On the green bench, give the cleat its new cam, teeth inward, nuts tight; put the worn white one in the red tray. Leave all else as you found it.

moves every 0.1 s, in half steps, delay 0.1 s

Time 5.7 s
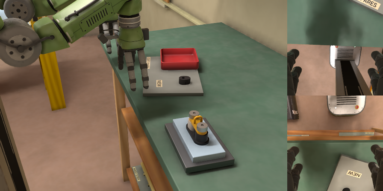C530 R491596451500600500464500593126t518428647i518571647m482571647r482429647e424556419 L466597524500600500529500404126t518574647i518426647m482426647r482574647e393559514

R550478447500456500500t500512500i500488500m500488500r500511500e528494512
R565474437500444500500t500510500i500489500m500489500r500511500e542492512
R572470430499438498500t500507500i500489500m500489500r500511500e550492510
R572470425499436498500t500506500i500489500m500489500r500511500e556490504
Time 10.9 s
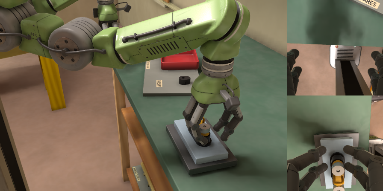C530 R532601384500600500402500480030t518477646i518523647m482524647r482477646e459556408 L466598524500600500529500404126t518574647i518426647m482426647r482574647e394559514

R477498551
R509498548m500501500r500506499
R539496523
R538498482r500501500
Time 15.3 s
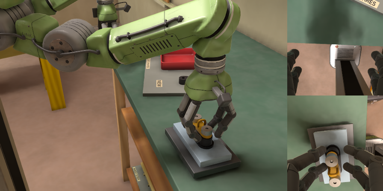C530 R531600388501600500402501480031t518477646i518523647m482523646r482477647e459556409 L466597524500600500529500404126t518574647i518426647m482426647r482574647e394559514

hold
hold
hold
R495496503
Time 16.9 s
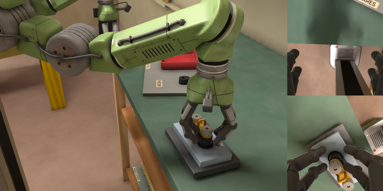C530 R531601384500600500403500525031t518477646i518523647m482523646r482477647e461558407 L466597524500600500529500404126t518574647i518426647m482426647r482574647e394559514

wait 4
R498498501
hold
hold
hold
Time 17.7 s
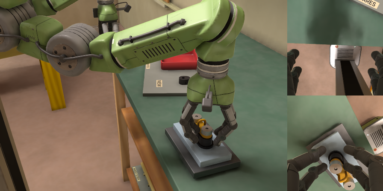C530 R531601384500600500403500525031t518477646i518523647m482523646r482477647e461558408 L466597524500600500529500404126t518574647i518426647m482426647r482574647e394559514

Rt500505500i500495500m500496500r500505500
hold
Ri500495500m500496500
Rt500505500i500494500m500501500r500505500
Rt500505500i500495500m500501500r500505500
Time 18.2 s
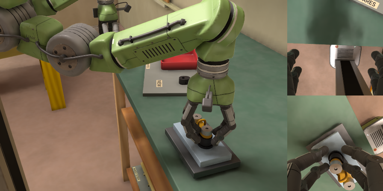C530 R531601384500600500403500525020t518482646i518518647m482520647r482481647e461558408 L466597524500600500529500404126t518574647i518426647m482426647r482574647e394559514

Ri500495500r500501500
Rt500505500i500494500
Rt500505500i500494500r500499500
Ri500494500
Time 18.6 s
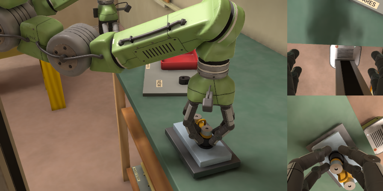C530 R531601384500600500403500525005t518489646i518510647m482521647r482482647e461558407 L466597524500600500529500404126t518574647i518426647m482426647r482574647e394559514

Rt500505500i500494500
Rt500505500i500494500
hold
Rt500503498i500494496m500494498r500507497
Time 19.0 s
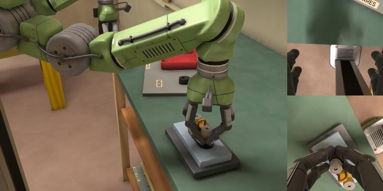C530 R531601384500600500403500525000t518493646i518506647m482520646r482483646e461558408 L466597524500600500529500404126t518574647i518426647m482426647r482574647e394559514

Rt500507496i500487493m500487496r500514495
Rt500504498i500493497m500493499r500508498
hold
Rt500503499
Ri500495498
hold
hold
Rt500503498
hold
hold
Rt500503499
hold
Rt500502499i500496498
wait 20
Ri500497498
hold
hold
Rt500502499
hold
hold
hold
hold
R500500500500478500500
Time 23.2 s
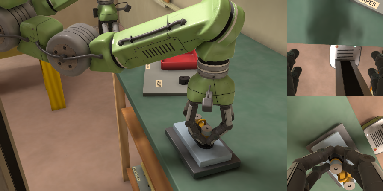C530 R531601384500600500403500525000t518492646i518505646m482519647r482483647e461558407 L466597524500600500529500404126t518574647i518426647m482426647r482574647e394559514

R504500500500458500500
R504498500500452500500
R505498501499452498500
R505500501499452498500
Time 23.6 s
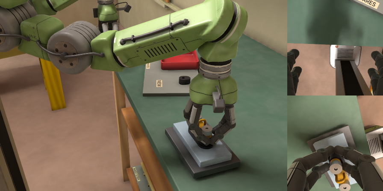C530 R533601384500600500400500496000t518492646i518505646m482519647r482483647e462556407 L466597524500600500529500404126t518574647i518426647m482426647r482574647e394559514

R504498502500452500500
R504498502500452500500
R504500502499452498500
R504500502499454498500
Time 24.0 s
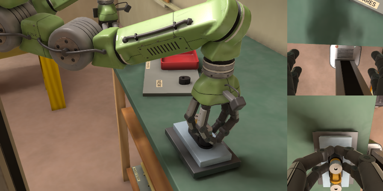C530 R534601384500600500408500460000t518492646i518505646m482519647r482483647e463554407 L466597524500600500529500404126t518574647i518426647m482426647r482574647e394559514

R503498505500454500500
R503498505500452500500
R502500503500454500500
R501500502500472500500
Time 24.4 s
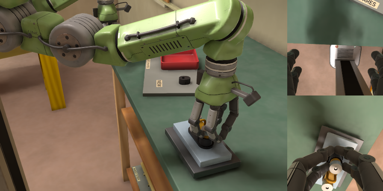C530 R536601385500600500428500431000t518492646i518505646m482519647r482483647e463552408 L466597524500600500529500404126t518574647i518426647m482426647r482574647e394559514

hold
hold
hold
hold
hold
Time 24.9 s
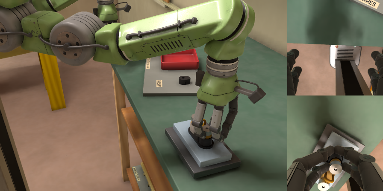C530 R536601385500600500433500425000t518492646i518505646m482519647r482483647e464552408 L466597524500600500529500404126t518574647i518426647m482426647r482574647e394559514

Rt500501499i500498499m500496498r500506498
Rt500494500i500506500m500499499r500502499
Rt500486501i500515501m500503500r500497500
Rt500484501i500519501m500504500r500495500
Ri500515501r500494500
R497498502t500495500i500508500
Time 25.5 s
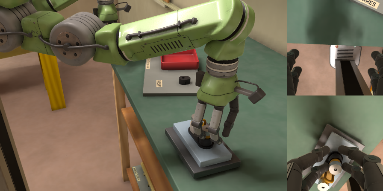C530 R536601385500600500433500425025t518478647i518520647m482522646r482480646e463552407 L466597524500600500529500404126t518574647i518426647m482426647r482574647e394559514

Ri500502500r500496500
Rr500499500
Rt500501500r500501500
Ri500499500r500501500
hold
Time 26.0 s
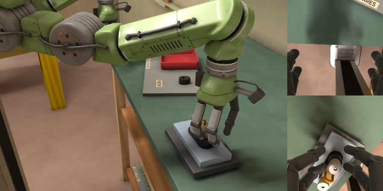C530 R536601385500600500434500425031t518477647i518523647m482523646r482477647e463552408 L466597524500600500529500404126t518574647i518426647m482426647r482574647e394559514

hold
R495498499500520500500
R494498497500540500500
R493498495500548500500
R491498496500548500500
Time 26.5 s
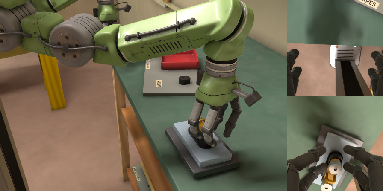C530 R535601384500600500415500447030t518477647i518523647m482523646r482477647e463553407 L466597524500600500529500404126t518574647i518426647m482426647r482574647e394559514

R490500499500548500500
R492498498499544498500
R495498499500526500500
hold
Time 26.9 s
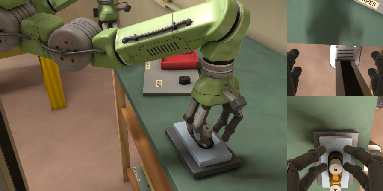C530 R534601384500600500405500470030t518477647i518523647m482523646r482477647e462555407 L466597524500600500529500404126t518574647i518426647m482426647r482574647e394559514

R498498501500502500500
hold
hold
R504498519
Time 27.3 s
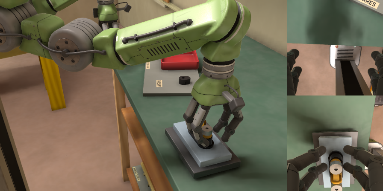C530 R534601384500600500404500471030t518477647i518523647m482523646r482477647e462555407 L466597524500600500529500404126t518574647i518426647m482426647r482574647e394559514

R510498529
R515498498
R512498461
R488498456499500498500m500495499
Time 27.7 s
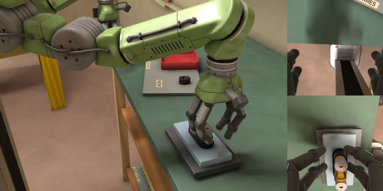C530 R537601383500600500404500471030t518477647i518523647m482526647r482477647e465554406 L466597524500600500529500404126t518574647i518426647m482426647r482574647e394559514

R462500478m500495500
R456500516m500498500
R473496548m500500501
R504498551m500501500r500505499
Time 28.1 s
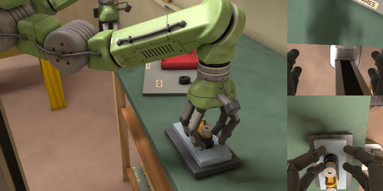C530 R530601386501600500404501471030t518477647i518523647m482523647r482475647e459556409 L466597523500600500529500404126t518574647i518426647m482426647r482574647e393559513

R534496526
R539498484
R525500451r500501500
R491500449m500494499r500499500
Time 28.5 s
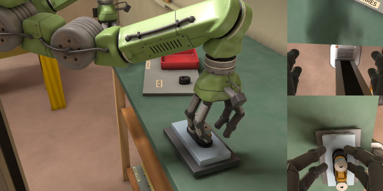C530 R537601384500600500404500471030t518477647i518523647m482526647r482477646e465554406 L466598524500600500529500404126t518574647i518426647m482426647r482574647e394559514

R460498475r500499500
R455498517m500499500
R471496549
R505498553r500505499
